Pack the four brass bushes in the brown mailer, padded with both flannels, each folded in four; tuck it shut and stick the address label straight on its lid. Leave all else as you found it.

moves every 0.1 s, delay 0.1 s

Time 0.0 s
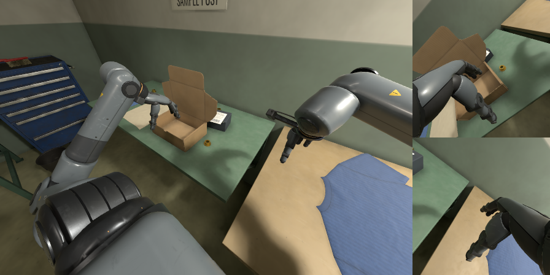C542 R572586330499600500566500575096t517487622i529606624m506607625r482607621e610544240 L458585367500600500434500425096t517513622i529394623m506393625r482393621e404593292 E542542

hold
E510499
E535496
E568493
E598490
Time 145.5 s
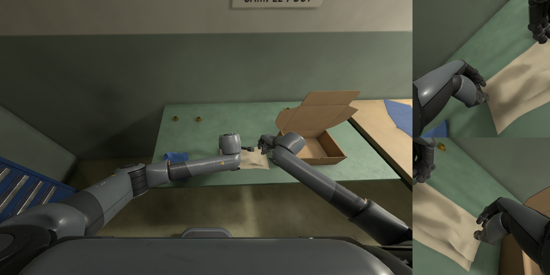C552 R577656349500600497497503600017t517530624i525563625m506563625r486563621e616597245 L529656349500600497500497400017t517470624i525437625m506437625r486437621e445606288 E500552

R502508500 L502507505
R502510500 L503509506500499500500
R502512500 L503510506500498500500
R502513500 L503512505
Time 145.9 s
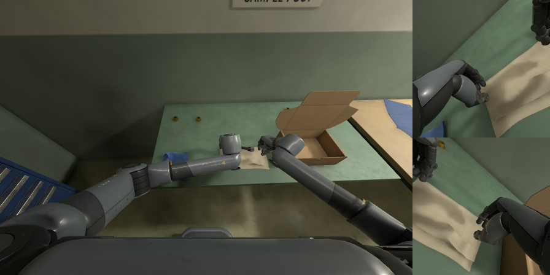C552 R578659348500600497497503600017t517530624i525563625m506563625r486563621e615598244 L529659350500600496501496400017t517470624i525437625m506437625r486437621e447606288 E500552

R502514500 L502514504500499500500
R500514500 L501515502
R499513500 L500514500e502500500
R500510500 L500511500
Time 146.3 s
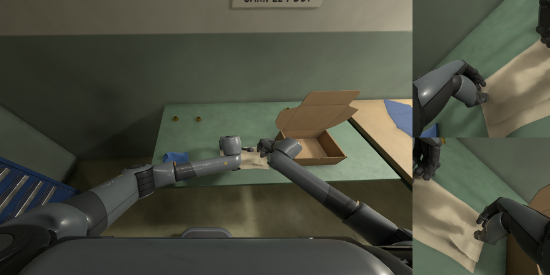C552 R578665349500600497497503600017t517530624i525563625m506563625r486563621e614600244 L530665352500600496503496400017t517470624i525437625m506437625r486437621e450606287 E500552

R500508500 L500509501
R499505500 L500505500
R500502500
hold
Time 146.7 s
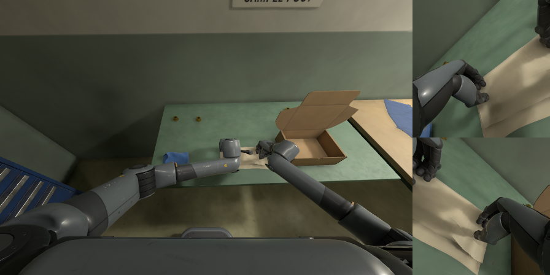C552 R578669349500600497497503600017t517530624i525563625m506563625r486563621e612602244 L530669352500600496503496400017t517470624i525437625m506437625r486437621e451606287 E500552

hold
R500500498t500496500i500504500m500504500r500504500 L500500498t500504500i500496500m500496500r500495500
R500500496 L500501496501500500500
R500500495t500496500i500504500m500504500r500504500 L500501495t500505500i500495500m500495500r500495500
R500500495t500494500i501506500m500506500r499506500 L500500495t500506500i501494500m500493500r499494500
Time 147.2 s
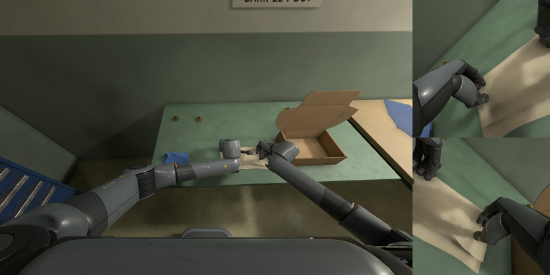C552 R578669348500600497497503600022t517528624i525566625m506566624r486566621e612602243 L530669351500600497503497400022t517472624i525434625m506434625r486433621e451607287 E500552

R500501495t500496500i500504500m500504500r500504500 L500501495t500504500i500496500m500495500r500497500
R500501495t500492500i501508500m500508500r499508500 L500501495t500508500i501493500m500491500r499493500
R500500495t500497500i500502500m500502500r500502500 L500501494t500503500i500497500m500495500r500497500
R500500495t500493500i501506500m500506500r499506500 L500501494t500508500i501492500m500491500r499493500
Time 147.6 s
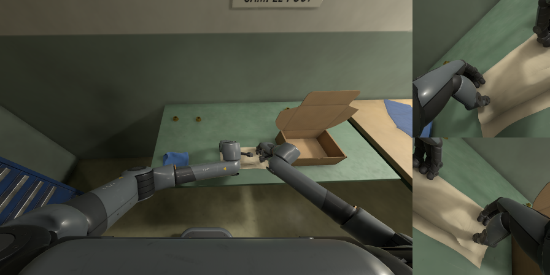C552 R578670346500600497497503600033t517522624i526572625m506572625r485572621e613601241 L530669349500600497503497400034t517478624i526428625m506427625r485428621e450607286 E500552

R500501495t500498500i500502500m500502500r500502500 L500500495t500503500i500496500m500495500r500497500
R500501495t500493500i501507500m500507500r499507500 L500500495t500508500i501491500m500491500r499493500
R500501495t500497500i500502500m500502500r500502500 L500501495t500503500i500496500m500495500r500497500
R500501495t500492500i501507500m500507500r499507500 L500501495t500508500i501493500m500491500r499492500
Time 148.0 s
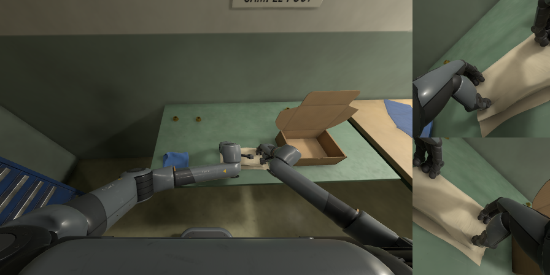C552 R578670344500600497497503600044t517517624i526577625m506577625r485577621e613601240 L530669347500600497503497400048t517484624i527421625m506419624r485422621e449608285 E500552

R500501495t500496500i500502500m500503500r500502500 L500500495t500504500i500497500m500495500r500496500
R500501495t500490500i501508500m500509500r499507500 L500500495500500500500t500509500i501491500m500491500r499492500
R500501495t500495499i500503499m500504500r500502500 L500501495t500504500i500496500m500495500r500496500
R500501495t500490499i501509499m500509500r499507500 L500501495t500509500i501493500m500490500r499492500
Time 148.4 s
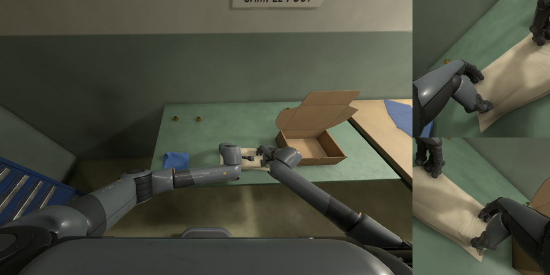C552 R578670342500600497497503600055t517511624i527583625m506583624r484583621e614601238 L531669345500600498503498400063t517491624i527414625m506411624r484415621e449609284 E500552

R500501495t500495499i500505499m500506500r500504500 L500501495t500505500i500497500m500494500
R500501495t500492500i501508500m500511500r499509500 L500501495t500510500i501492500m500489500r499491500
R501500495t500498500i500502500m500507500r500504500 L500500496500500500500t500506500i500496500m500493500r500495500
R501500495t500494501i501506501m500511500r499508500 L500500496t500509499i501492500m500489499r499491500
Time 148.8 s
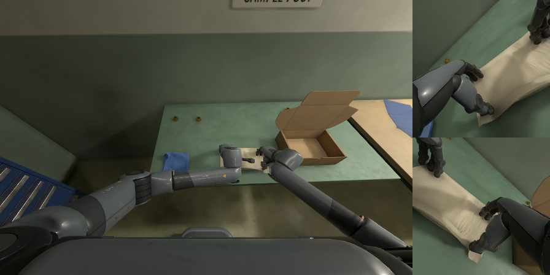C552 R578670339500600497497503600072t517503623i528591624m506591624r484590621e614601236 L531669343500600498503498400079t517500624i528406625m506402624r483406621e448610284 E500552

R500501497t500490500i501510501m500515499r499510500 L500501496t500510498i501493500m500487499r499492500
Rt500487498i501510500m500519498r499514500 Li501493499m500488499r499492500
R500501499500500500500m500516498 L500500500i500496499m500492499r500495499
R500500500i500504499 Lm500499500
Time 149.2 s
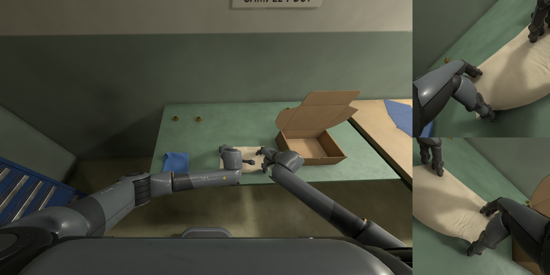C552 R578670338500600497497503600096t517492623i529602625m506608624r482602621e614600234 L531669341500600498503498400096t517511622i529397624m506387623r482396622e447610283 E500552

Ri500503499m500497501 Lm500506501
Ri500503499m500492502 Lm500507501r500499500
Rm500491502 Lm500506501
Lm500505501
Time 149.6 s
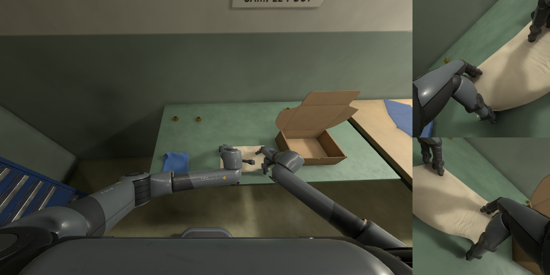C552 R578670338500600497497503600096t517487622i529606624m506612623r482607621e614600234 L531669341500600498503498400096t517513622i529396624m506389624r482393621e447610283 E500552

Rm500496501
Lm500503501
hold
hold
Rm500498500
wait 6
Rm500500501
hold
hold
hold
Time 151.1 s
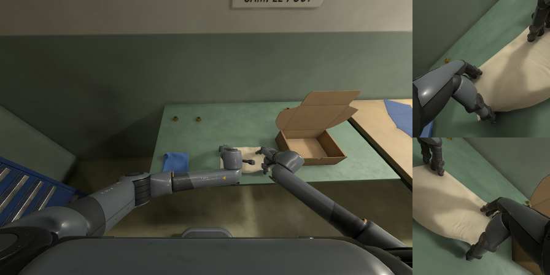C552 R578670338500600498497502600096t517487622i529607623m506607625r482607621e614600234 L531669341500600498503498400096t517513622i529396624m506393625r482393621e448610283 E500552

Lm500501500
hold
Rm500500499
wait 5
R500495499501500500500 L500491498500501500500
R500490498 L499481496501502500500
R500488497 L496478495501503500500m500499500
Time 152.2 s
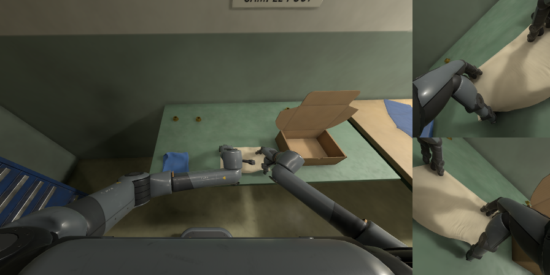C552 R578669337500600498497502600096t517487622i529607623m506607624r482607621e614600233 L531668341500600498502498400096t517513622i529396624m506394625r482393621e447610283 E500552

R499488496501499500500 L492480495501504500500
R500487497 L490485496501506500500
R500487498501500500500 L490491497500507500500
R499492498e511484505 L494496499500505500500
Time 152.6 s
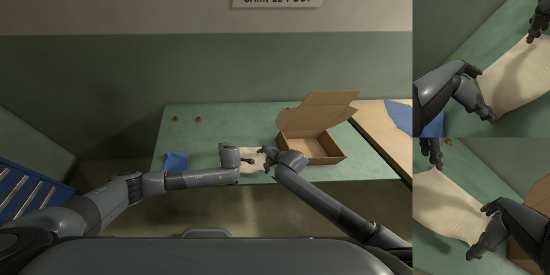C552 R578664336500600499496501600096t517487622i529607623m506607624r482607621e616597232 L528659339500600500496500400096t517513622i529396624m506393625r482393621e441610283 E500552

Re518474513
R501501500e518472517
R500502500499500501500e515473517
R500500499e512473517
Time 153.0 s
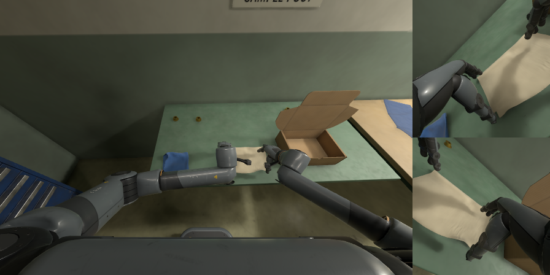C552 R578662336501600500497500600096t517487622i529607623m506607624r482607621e622588236 L526658338500600500492500400096t517513622i529396624m506393625r482393621e438609283 E500552

Re510474517
R500498498t500511502i500496501m500495500r500496500e508477514 L498500499500501500500t500490502i500504501m500504500r500504500
R500493497t500517502i499491501m500489500r501491500e506482507 L493497498500505500500t500484502i499509501m500509500r501510500
R500488496t500518501i499489501m500487500r501488500e505485500 L487495498500509500500t500483501i499511500m500512500r501512500e477493502
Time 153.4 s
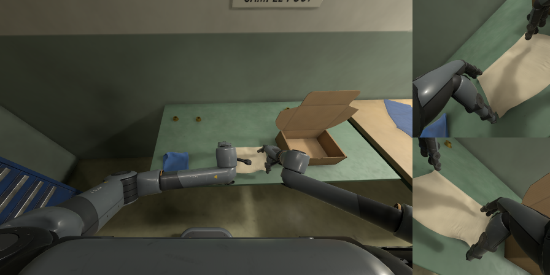C552 R578661336500600500497500600096t517489622i529606624m506606624r482606621e627578243 L526658338500600500491500400096t517511622i529397624m506394625r482394621e438609283 E500552

R500485495500501500500t500513500i499487500m500487500r501489500e504487497 L482494498500511500500t500488500i499509499m500512500r501512500
R500483494t500506500i499488500m500488500r501489500e504485497 L480494497500512500500t500490500i499508499m500512500r501512500
R501483494500502500500t500508500i500495500m500497500r501491500 L479494497499512500500t500488500i499511500m500512500r501512500
R502483494t500501500i500495500m500496500r501493500 L479494497499513500500t500485500i499512500m500512500r501512500
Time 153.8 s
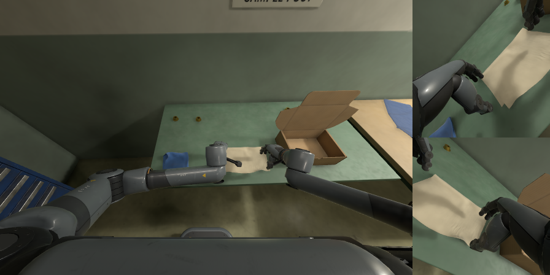C552 R579655334500600500498500600066t517508623i527590625m506590624r483592621e629571242 L519656337500600501475501403067t517493624i528410625m506408625r483409621e427606283 E500552

R502482493500502500500 L479494497500513500500i499512500m500512500r501512500
R502481492 L478494497500513500500t500498500i499511500m500512500r501512500
R502480492500502500500 L476493496499514500500t500499500i500505500m500505500r500505500
R502480493 L475493496499515500500t500498500i500504500m500505500r500505500
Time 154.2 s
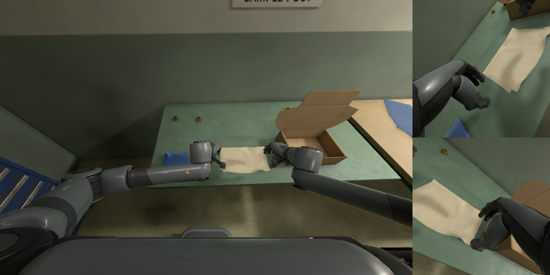C552 R580647331500600500501500600060t517509623i527585625m506586624r484585621e630562240 L510653336500600500457500410039t517480624i526425625m506424625r485424621e414601282 E500552

R502481493499502500500 L476493497500515500500i500502500m500503500
R502480492 L476493497500514500500t500497499i500504499r500502500e472474497
R502480492500502500500 L476494497500514500500t500500499i500501500m500501500
R502480491500502500500 L476496497500515500500t500499500
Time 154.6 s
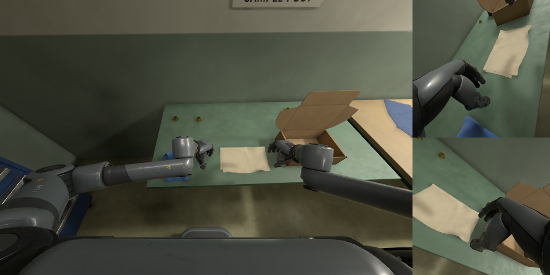C552 R581638328500600500504500600060t517509623i527585625m506586624r484585621e631550240 L499650334500600500438500422033t517478624i526429625m506429625r485429621e401591280 E500552

R502481491500503500500 L478499497499515500500t500500501
R502481491499503500500 L481501498499514500500
R502482491499503500500 L484503499499514501500
R503482491499504500500 L485505499499514502500
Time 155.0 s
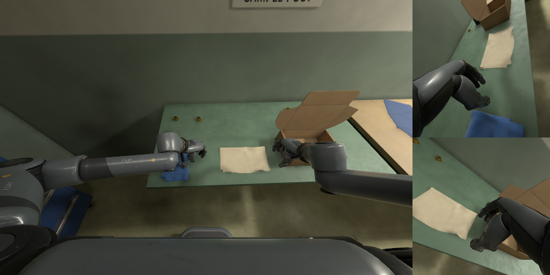C552 R581629324500600501508499600060t517509623i527585625m506586624r484585621e626528243 L490649333500600500422500438032t517477624i526429625m506429625r485429621e393580278 E500552

R504483492500504500500e473456505 L486506499499513502500
R504484492500504500500e463452511 L487506498499512501500
R503485491499503500500e457454512 L488506498499511501500
R502487492498503500500e461464508 L488506499499511501500
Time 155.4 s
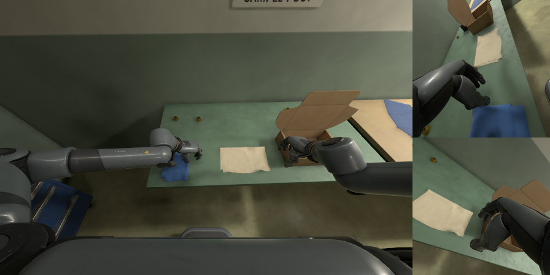C552 R583622321500600501513499599060t517509623i527585625m506586624r484585621e612507247 L484652332498600499411498455032t517477624i526429625m506429625r485429621e390572280 E500552

R502491496e477481503 L489506499500511501500
R502497499500501501500e492494500 L491505499500509501500
Re499499500 L496502499500505501500
hold
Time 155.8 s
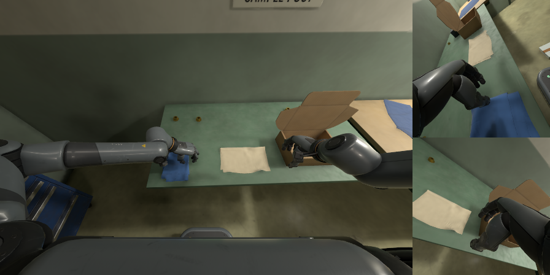C552 R584618319500600500516500599060t517509623i527585625m506586624r484585621e602497248 L479655332496600500405496469032t517477624i526429625m506429625r485429621e391567281 E500552

hold
hold
hold
L496503500499504501500
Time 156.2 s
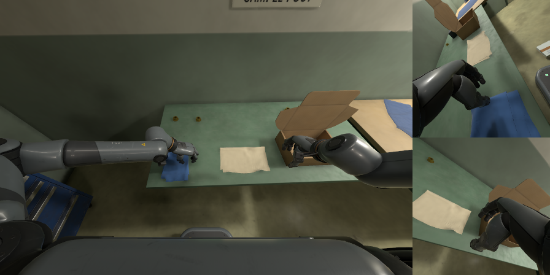C552 R583618319500600500516500599060t517509623i527585625m506586624r484585621e602497248 L479655332496600499404496471032t517477624i526429625m506429625r485429621e390567282 E500552

L493507499499508501500
R500500500 L490509499499510501500
L489511499499511502500
L491513499499509502500
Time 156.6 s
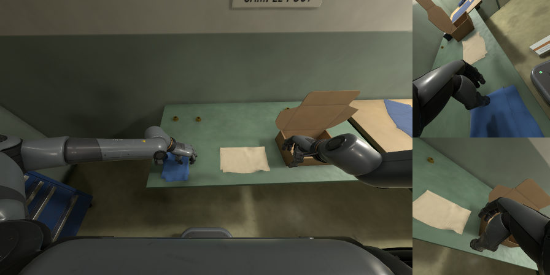C552 R583618319500600500516500599060t517509623i527585625m506586624r484585621e602497248 L476657331494600499402494480032t517477624i526429625m506429625r485429621e391565283 E500552

L493514499500506501500
L496513500500503500500
L498511500e503503503
L499507500
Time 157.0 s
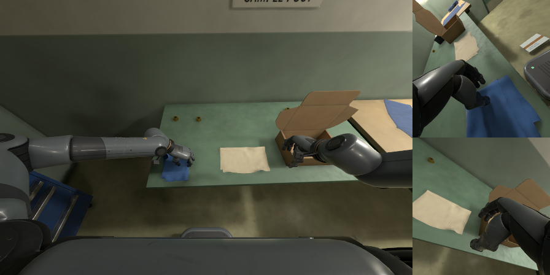C552 R583618319500600500516500599060t517509623i527585625m506586624r484585621e602497248 L473663331493600499401493490032t517477624i526429625m506429625r485429621e393567285 E500552

L500502500
hold
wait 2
L500502500
L500504500
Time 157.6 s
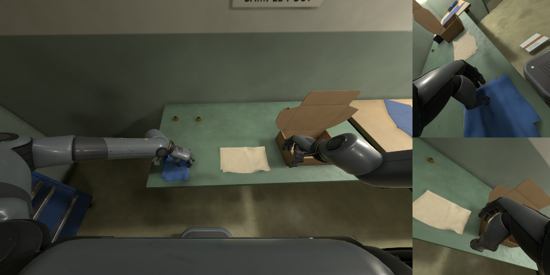C552 R583618319500600501516500599060t517509623i527585625m506586624r484585621e602497248 L473665331493600499401493490032t517477624i526429625m506429625r485429621e393567285 E500552

L500505500
L500506500
L500506500
L500505500
